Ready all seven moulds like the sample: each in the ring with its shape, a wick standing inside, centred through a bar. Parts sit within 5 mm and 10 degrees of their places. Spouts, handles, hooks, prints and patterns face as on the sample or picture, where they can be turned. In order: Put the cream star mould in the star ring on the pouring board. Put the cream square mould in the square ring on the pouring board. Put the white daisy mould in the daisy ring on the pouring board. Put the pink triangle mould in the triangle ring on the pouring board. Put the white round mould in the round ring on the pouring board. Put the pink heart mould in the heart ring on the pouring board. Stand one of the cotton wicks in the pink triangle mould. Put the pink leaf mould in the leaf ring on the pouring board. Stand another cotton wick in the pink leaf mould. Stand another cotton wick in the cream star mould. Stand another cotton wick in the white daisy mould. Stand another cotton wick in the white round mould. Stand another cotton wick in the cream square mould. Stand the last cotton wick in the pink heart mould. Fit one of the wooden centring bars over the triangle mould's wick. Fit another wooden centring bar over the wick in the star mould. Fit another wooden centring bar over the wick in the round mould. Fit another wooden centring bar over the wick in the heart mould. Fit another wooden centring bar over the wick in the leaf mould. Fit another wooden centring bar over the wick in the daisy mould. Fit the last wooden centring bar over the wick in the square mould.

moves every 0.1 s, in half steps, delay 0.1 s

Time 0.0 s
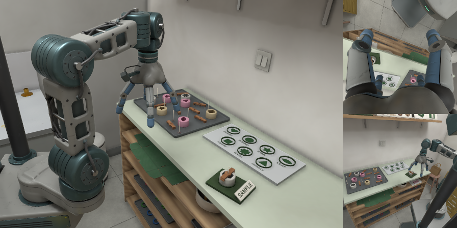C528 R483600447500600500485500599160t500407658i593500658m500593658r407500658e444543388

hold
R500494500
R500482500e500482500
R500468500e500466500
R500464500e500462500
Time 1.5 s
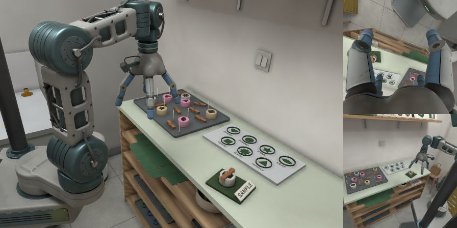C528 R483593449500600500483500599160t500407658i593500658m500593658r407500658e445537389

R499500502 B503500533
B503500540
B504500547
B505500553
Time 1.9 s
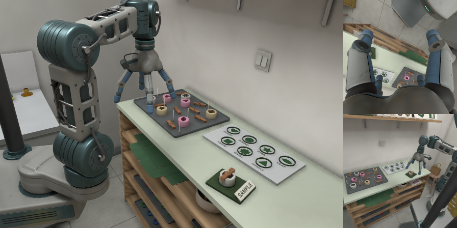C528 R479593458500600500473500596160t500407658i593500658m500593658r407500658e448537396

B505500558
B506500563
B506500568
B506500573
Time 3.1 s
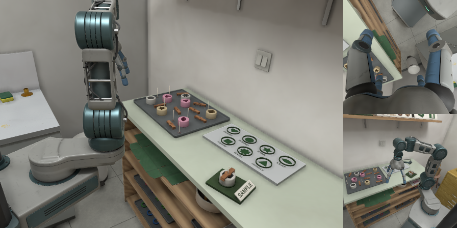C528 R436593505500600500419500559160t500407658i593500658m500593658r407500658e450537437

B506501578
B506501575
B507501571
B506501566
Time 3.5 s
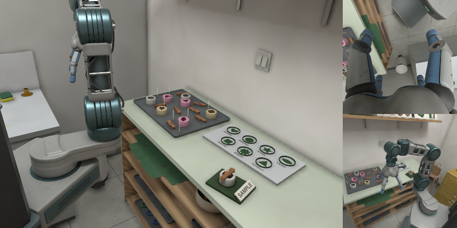C528 R414593512500600500408500538160t500407658i593500658m500593658r407500658e444537450

B505501561
B505501556
B505500550
B504500543
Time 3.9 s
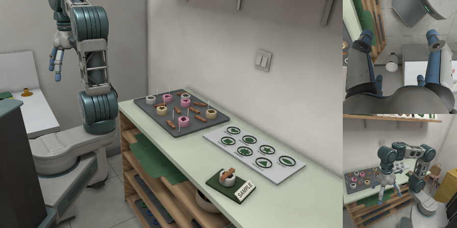C528 R397593515500600500402500521160t500407658i593500658m500593658r407500658e438537459

R502500499 B503500537
B502500530
B502500523
B501500515
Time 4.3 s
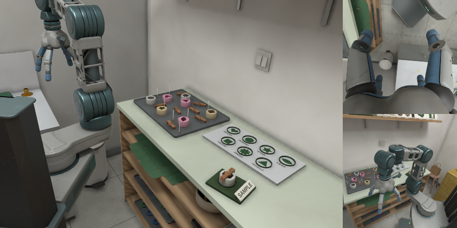C528 R387593515500600500400500509160t500407658i593500658m500593658r407500658e434537463

R502500499 B500500507
B501500498
B505500488
B510500476
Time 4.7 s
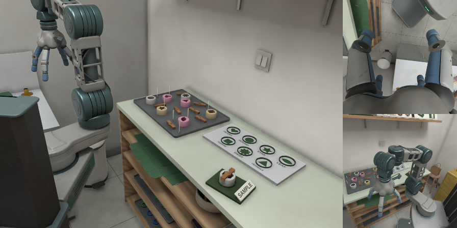C528 R386593515500600500400500509160t500407658i593500658m500593658r407500658e435537464

R501500504 B515500465
B520500455
R502502501 B524499447
B527499438
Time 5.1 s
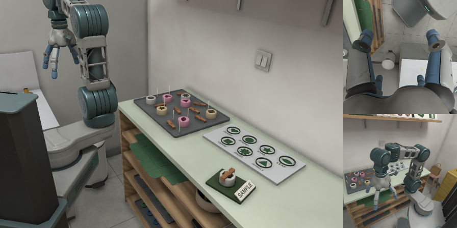C528 R397593524500600500402500519160t500407658i593500658m500593658r407500658e441537468

B529498432
B532498426
B534497422
B536497420
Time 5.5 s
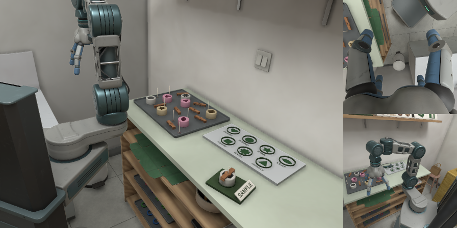C528 R426593538500600500409500542160t500407658i593500658m500593658r407500658e453537473

R502500499 B536497419
B536497421
B535497422
B534497426
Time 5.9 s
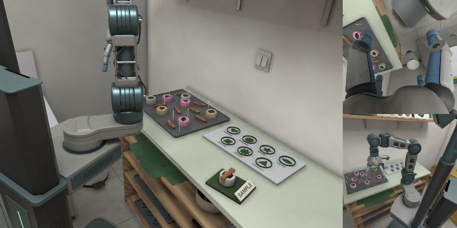C528 R457593545500600500422500562160t500407658i593500658m500593658r407500658e468537475

B532497431
B529498437
B525498445
B522498453
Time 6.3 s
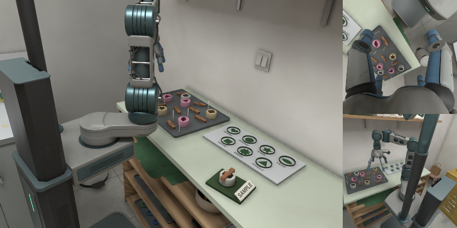C528 R481593545500600500434500575160t500407658i593500658m500593658r407500658e480537474

R498498501 B518499462
B513499473
B509499482
B504499491
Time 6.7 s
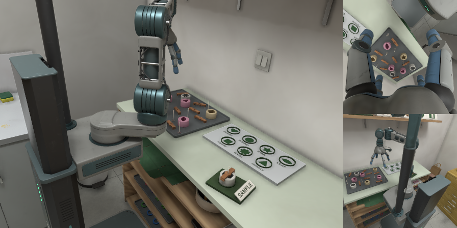C528 R495593543500600500443500582160t500407658i593500658m500593658r407500658e486537473

R498498501
hold
hold
hold
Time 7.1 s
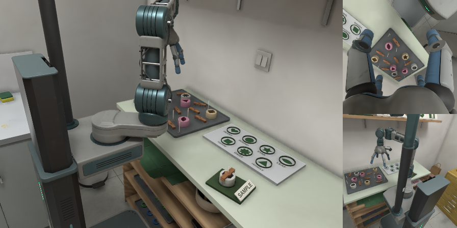C528 R495593543500600500443500582160t500407658i593500658m500593658r407500658e486537473

hold
hold
R497514505t500509500i491500500m500491500r509500500 B500500500
R498528509t500512500i488500500m500488500r512500500
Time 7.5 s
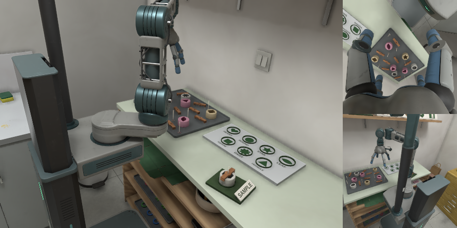C528 R495594543500600500444500583160t500409658i591500658m500591658r409500658e486537473

R500544513500504500500t500511500i489500500m500489500r511500500
R499566519499508498500t500511499i490500499m500490499r510500499
R499586525501512498500t500511500i489500500m500489500r511500500
R498598534502514499500t500511500i489500500m500489500r511500500
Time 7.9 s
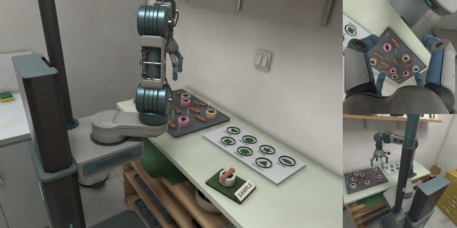C528 R495610548500600500449500586128t500427658i575500658m500575658r425500658e486537476

R496600541502514499500t500512500i489500500m500489500r511500500
R495600547500514500500t500511500i489500500m500489500r511500500
R495596554500516500500t500511500i489500500m500489500r511500500
R494588562502516499500t500512500i489500500m500489500r511500500
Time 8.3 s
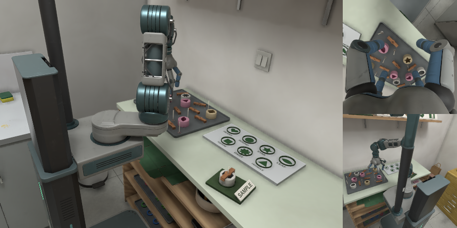C528 R494631558500600499458501591101t500441658i562500658m500562658r438500658e488538490

R493580573502514499500t500512500i489500500m500489500r511500500
R492568586502514499500t500512500i488500500m500488500r512500500
R492562590502516499500t500505500i488500500m500488500r512500500
R492558584502514499500t500504500i495500500m500495500r505500500
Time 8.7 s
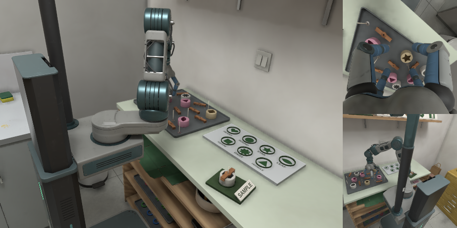C528 R492645576500600499468501595076t500453658i548500658m500548658r452500658e488544511

R493554567502510501500t500501500
R496544543502506501500t500506499i494500499m500494499r506500499
R498532521t500501500i497500500m500497500r503500500
Ri498500500m500498500r502500500
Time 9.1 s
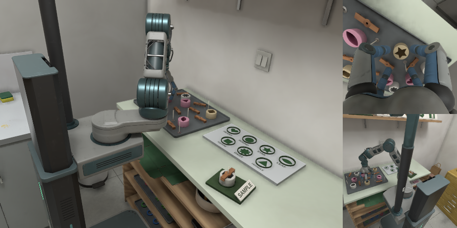C528 R492653583500600499471501596068t500457657i545500658m500545658r455500658e488549523

R499504502502500499500
hold
hold
R499518502
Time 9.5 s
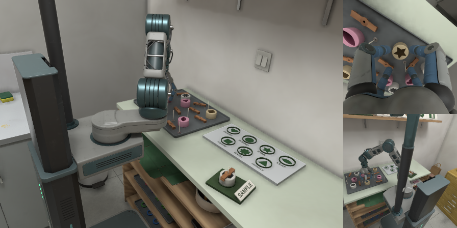C528 R491654584500600500471500596070t500456658i545500658m500545658r455500658e488549523

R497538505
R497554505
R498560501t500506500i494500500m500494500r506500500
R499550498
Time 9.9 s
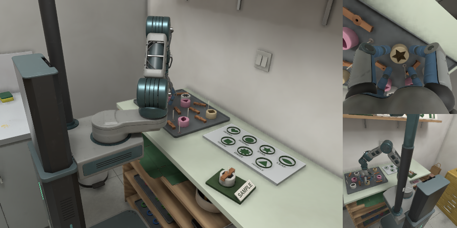C528 R491666584500600499472501596065t500459658i542500658m500542658r458500658e488553529

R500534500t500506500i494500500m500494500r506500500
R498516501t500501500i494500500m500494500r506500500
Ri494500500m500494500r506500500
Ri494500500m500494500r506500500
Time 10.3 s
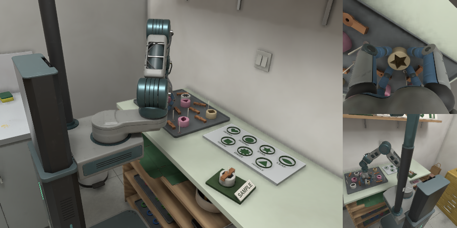C528 R491669584500600500472500596057t500460658i537500658m500536658r463500658e488555531

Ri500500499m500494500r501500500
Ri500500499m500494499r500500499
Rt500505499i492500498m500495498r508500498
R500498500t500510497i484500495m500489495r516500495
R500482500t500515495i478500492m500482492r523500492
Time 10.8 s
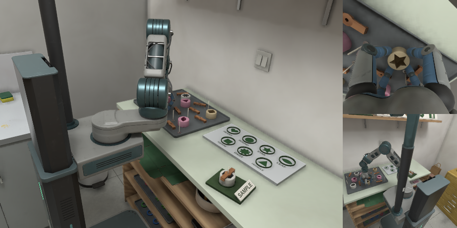C528 R491668584500600500471500596052t500461658i535500657m500531657r465500658e488555531

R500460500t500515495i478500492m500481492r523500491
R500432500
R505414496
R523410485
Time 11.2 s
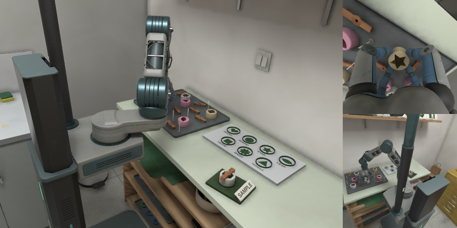C528 R491656584500600500471500596050t500462657i533500657m500531657r466500657e488550525

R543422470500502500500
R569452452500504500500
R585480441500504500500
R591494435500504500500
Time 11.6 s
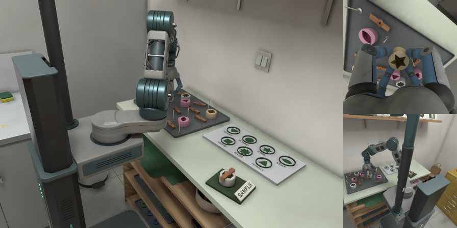C528 R504645575500600501473499596049t500462657i533500657m500530657r466500657e492545513

R593498434500506500500
R593500434e533504457
R594500436498506499500e532506459
R593500434498506499500
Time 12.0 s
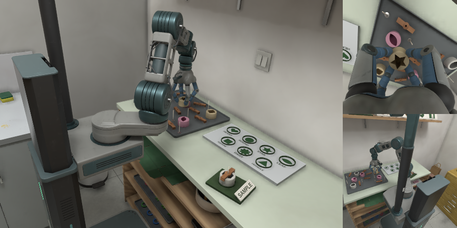C528 R526644560500600500478500597049t500462657i533500657m500530657r466500657e499545503

R591500435500506500500
R592500437500506500500
R593498434
R593500434499504498500
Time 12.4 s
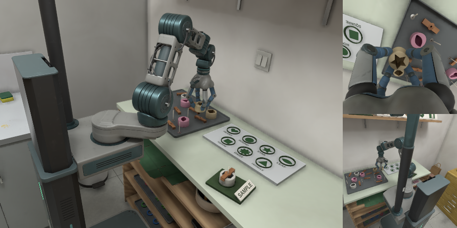C528 R544644548500600500480500598049t500462657i533500657m500530657r466500657e506546496

R593500434499506498500
R591500435500506500500
R591500435500506500500
R593500434499506498500
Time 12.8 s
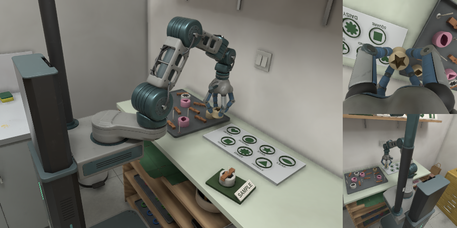C528 R563645534499600500484500599049t500462657i533500657m500530657r466500657e514549491

R593498434499506498500
R592498437499506498500
R592500437499506498500
R591500435499506498500
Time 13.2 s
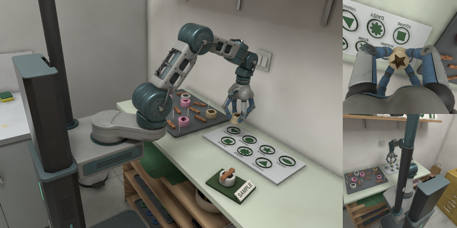C528 R583644520500600500489500599049t500462657i533500657m500530657r466500657e524554488

R593500434500506500500i480499492r521499492
R594502436i480499492r521499492e556554479
R590508437499504498500i480499492r521499492
R579522443i480499492r521499492
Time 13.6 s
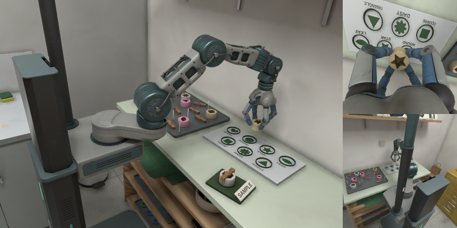C528 R602645507499600500492500600049t500462657i533500657m500530657r466500657e536564484

R565536458501502498500i480499492r521499492
R539542476i480499492r521499492
R514538492i480499492r521499492
R501522502i480498492r521498491
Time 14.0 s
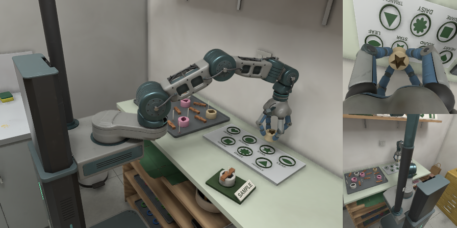C528 R611654500500600501493499600049t500462657i533500657m500530657r466500657e543574483

R499508502i480498492r521498491
Ri480498492r521498492
R500500500i480498492r521498492
Ri480498492r521498492
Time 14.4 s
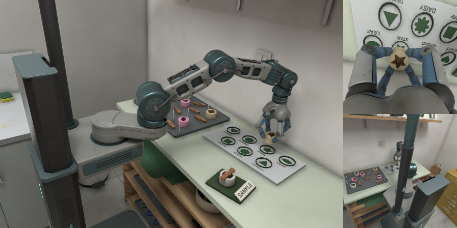C528 R612654500500600501493499600049t500462657i533500657m500530657r466500657e543574483

Ri480498492r521498492
R498502501i480498492r521498492
R499518502i480498492r521498492
R497534503i480498492r521498492
